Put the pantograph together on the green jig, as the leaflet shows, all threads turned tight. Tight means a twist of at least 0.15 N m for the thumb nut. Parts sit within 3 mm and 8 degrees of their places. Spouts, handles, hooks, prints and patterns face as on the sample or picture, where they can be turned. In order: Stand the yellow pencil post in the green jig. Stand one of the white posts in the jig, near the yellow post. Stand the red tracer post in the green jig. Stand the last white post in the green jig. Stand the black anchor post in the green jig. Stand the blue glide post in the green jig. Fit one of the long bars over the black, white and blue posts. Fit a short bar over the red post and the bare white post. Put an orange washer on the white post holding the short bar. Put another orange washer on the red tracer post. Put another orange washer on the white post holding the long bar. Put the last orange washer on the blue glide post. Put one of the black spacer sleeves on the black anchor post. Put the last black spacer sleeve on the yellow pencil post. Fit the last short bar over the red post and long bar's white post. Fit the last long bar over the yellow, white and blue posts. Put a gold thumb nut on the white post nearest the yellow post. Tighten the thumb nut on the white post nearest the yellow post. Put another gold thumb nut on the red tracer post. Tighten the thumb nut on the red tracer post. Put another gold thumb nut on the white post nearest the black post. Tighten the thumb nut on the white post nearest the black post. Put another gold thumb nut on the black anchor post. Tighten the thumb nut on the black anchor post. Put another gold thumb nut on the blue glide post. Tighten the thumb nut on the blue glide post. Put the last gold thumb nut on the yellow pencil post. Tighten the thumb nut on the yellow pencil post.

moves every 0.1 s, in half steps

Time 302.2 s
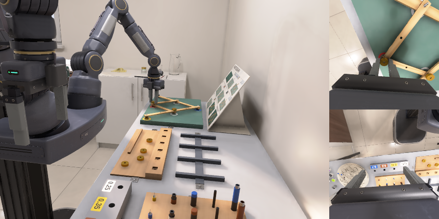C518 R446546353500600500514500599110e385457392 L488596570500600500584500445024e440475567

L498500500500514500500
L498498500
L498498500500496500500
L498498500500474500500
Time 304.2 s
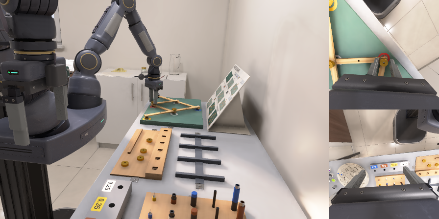C518 R446546353500600500514500599110e385457392 L488596570500600500432500573032e452470553

L498500500500400498500
L498500500500412500500
L500498500500432500500
L498498500500464500500
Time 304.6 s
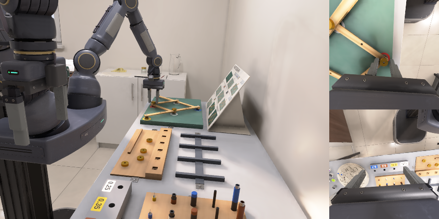C518 R446546353500600500514500599110e385457392 L488596570500600500402500522032e455470549

L498498500500488500500
hold
L498500500500500500469
Le496500508
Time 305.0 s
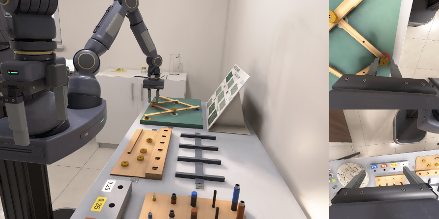C518 R446546353500600500514500599110e385457392 L488596570500600500401500511032e455470548

hold
L498498500
hold
hold
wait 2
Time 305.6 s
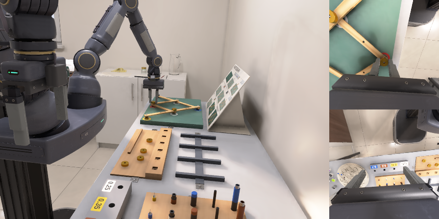C518 R446546353500600500514500599110e385457392 L488596570500600500401500511024e454470549

L498498500500526500500
L498498500500552500500
L498498500500574500500
L498498500500590500500
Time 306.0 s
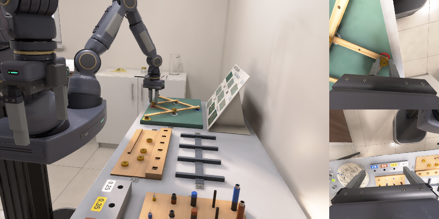C518 R446546353500600500514500599110e385457392 L488596570500600500414500552024e453470551

L498498500500598500500
L498498500500598500500
L498498500500596500500
L498498500498598500500
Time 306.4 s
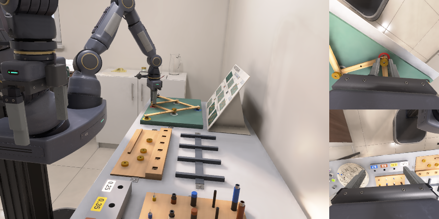C518 R446546353500600500514500599110e385457392 L489596570500600500472500596024e450470555

L498498500498600500500
L496500500500598500500
L496500500500598500500
L496498500500594500500
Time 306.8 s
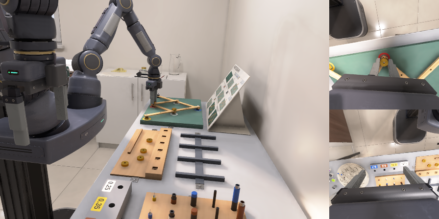C518 R446546353500600500514500599110e385457392 L489596570500600500536500593024e447472559

L498498500500582500500
L498500500500572500500
L496500500500566500500
L496500500500560500500
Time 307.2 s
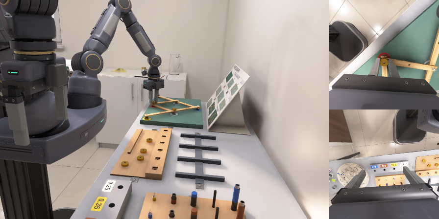C518 R446546353500600500514500599110e385457392 L489596570500600500584500555024e445473562

L496500500500546500500
L498500500500530500500
L498500500500524500500
L498500498500522500500
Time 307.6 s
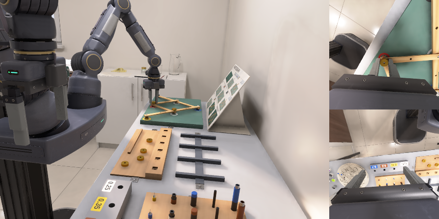C518 R446546353500600500514500599110e385457392 L488596570500600500594500534024e444473563

L498500498500522500500
L498500498500522500500
L496498500500522500500
L496498500500522500500
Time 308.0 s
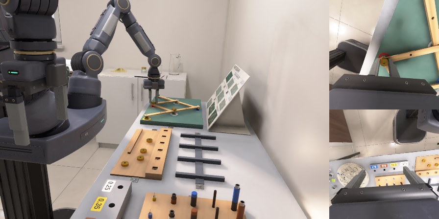C518 R446546353500600500514500599110e385457392 L488596570500600500598500518024e443473563

L498498500500520500500
L498498498500520500500
L498498498500522500500
L498500500500524500500
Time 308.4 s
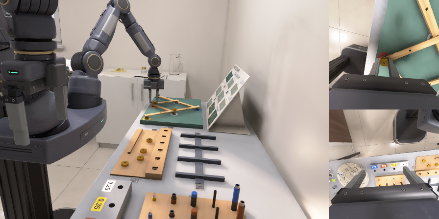C518 R446546353500600500514500599110e385457392 L489596570500600500600500505024e443474564

L496500500500538500500
L498500500500550500500
L498500500500538500500
hold
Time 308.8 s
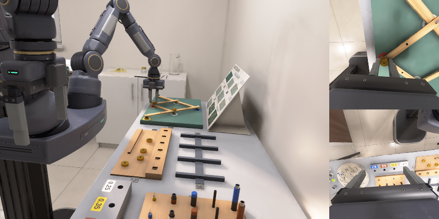C518 R446546353500600500514500599110e385457392 L489596570500600500597500476024e442474565

L498498500500490500500
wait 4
L498498500500500500510
hold
hold
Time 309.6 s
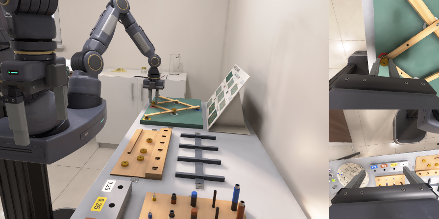C518 R446546353500600500514500599110e385457392 L489596570500600500598500481024e442474565

hold
hold
hold
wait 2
L498484498500496500500
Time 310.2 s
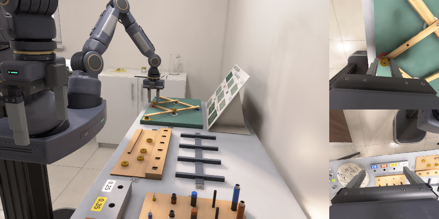C518 R446546353500600500514500599110e385457392 L488596570500600500598500481034e442474565

L498470492500492500503
L499464472500484500500
L499466448500476500500
L500478432500470500500
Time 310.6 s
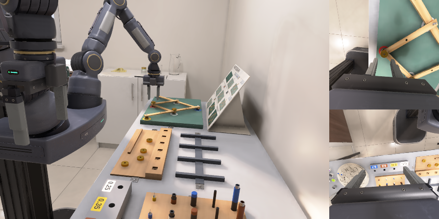C518 R446546353500600500514500599110e385457392 L488589564500600500600500493037e439469560

L500490422500468500500
L500496418500468500500
L498498414500466500500
L498498416500466500500
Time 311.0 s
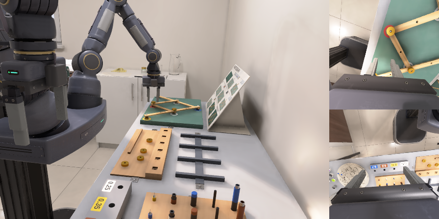C518 R446546353500600500514500599110e385457392 L489588548500600500599500514037e442467555

L500500414500464500500
L500500416498464500500
L500500416498464500500
L498500414500462500500
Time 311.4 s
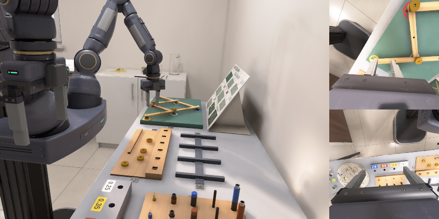C518 R446546353500600500514500599110e385457392 L489588527500600500590500543037e448466549

L498498416500464500500
L498498414498462500500
L500500418498462500500
L500500416500462500500
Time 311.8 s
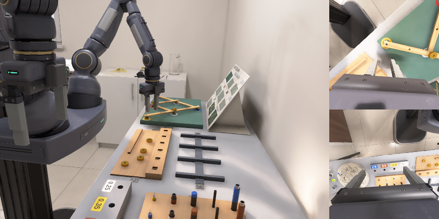C518 R446546353500600500514500599110e385457392 L489588509500600500575500566037e455466541

L500498416500464500500e535506457
L498498416498464500500
L498500416498464500500
L498500416500464500500
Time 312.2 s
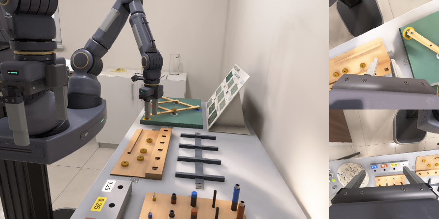C518 R446546353500600500514500599110e385457392 L489588490500600500554500584037e462468530

L500500416500464498500
L500504416498466498500
L498510422498468500500
L499524436500470500500
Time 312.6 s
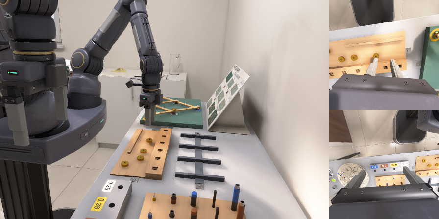C518 R446546353500600500514500599110e385457392 L489589471500600500531500595037e468469516

L499536454500472500500
L499536474498476500500
L498530492498482500500
L498516500498490500500
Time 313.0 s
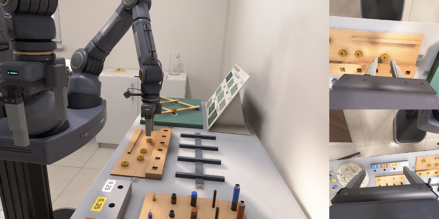C518 R446546353500600500514500599110e385457392 L489597465500600500513500599037e472473505

hold
hold
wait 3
L500500502
L500500504
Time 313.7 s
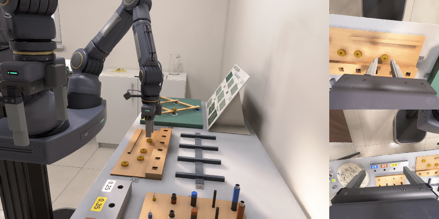C518 R446546353500600500514500599110e385457392 L489597465500600500512500599037e472474505

hold
L498498502
hold
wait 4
L498508502
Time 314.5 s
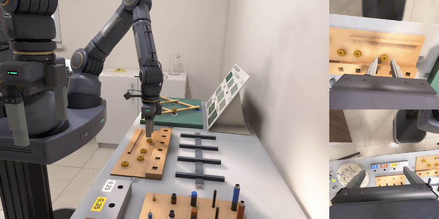C518 R446546353500600500514500599110e385457392 L489597465500600500512500599037e472474505

L498520502
L498526502
L498528502500500498500
L498524502
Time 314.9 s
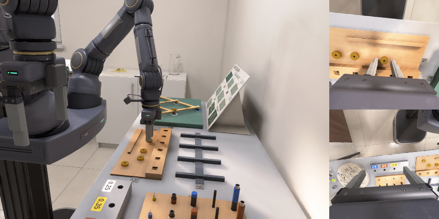C518 R446546353500600500514500599110e385457392 L489602465500600500512500599037e474476502

L498514502
L500506502
hold
hold
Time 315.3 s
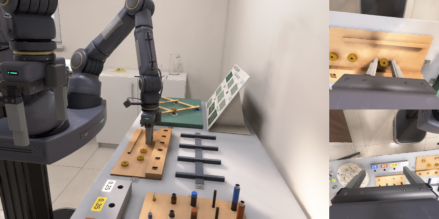C518 R446546353500600500514500599110e385457392 L489605465500600500512500599037e475478500

L498498502500500500463
hold
hold
hold
hold
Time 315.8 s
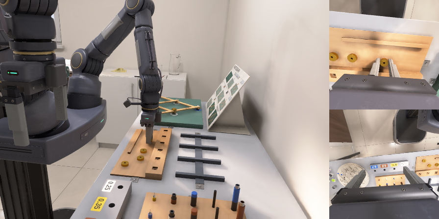C518 R446546353500600500514500599110e385457392 L489605465500600500512500599024e475478500

hold
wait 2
L498480500e498492518
L498460502500498500500e487482530
L500442510500490500500
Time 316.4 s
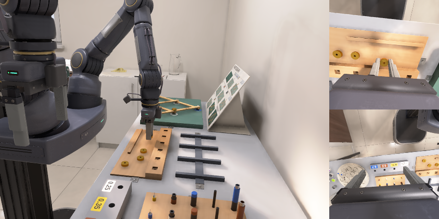C518 R446546353500600500514500599110e385457392 L489599465500600500510500599024e474475504

L503434522500482500500
L511440546500476500500
L518454574500472500500
L522476593500468500500
